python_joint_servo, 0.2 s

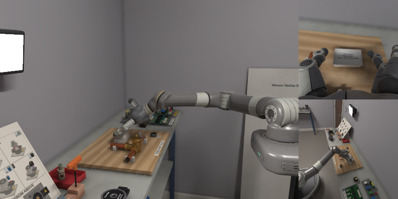R joints 69 95 95 105 66 -68 -24, 797 -178 952, 79 -9 -60, -7 -100 5, 123, tips 0 -74 176, 30 124 157, 0 72 178, -30 124 157. Torso joints 725. Base. Camera 443 1036 1379, 16 -96 -21, -99 -16 -1
arm.servo_j([1.208, 1.657, 1.655, 1.825, 1.159, -1.178, -0.425])
arm.gripper.move(0.123)
arm.move_thumb(0.000, -0.074, 0.176)
arm.move_index(0.030, 0.124, 0.157)
arm.move_middle(0.000, 0.072, 0.178)
arm.move_ring(-0.030, 0.124, 0.157)
torso.move(0.725)
base.move(0.000, 0.000, 0.000)

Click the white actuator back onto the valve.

arm.servo_j([1.220, 1.651, 1.657, 1.834, 1.171, -1.171, -0.439])
arm.move_ring(-0.030, 0.125, 0.157)
